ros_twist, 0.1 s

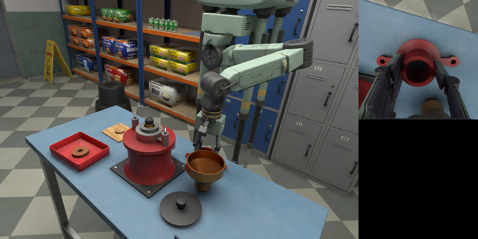R 608 221 46, 0 0 -100, -23 97 0, 50. Camera 1177 531 512, -70 -54 -47, -63 78 5

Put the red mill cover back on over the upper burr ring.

twist: {linear: {x: 0.015, y: -0.015, z: 0.184}, angular: {x: 0.00, y: 0.01, z: -0.09}}
gripper: {position: 0.041}
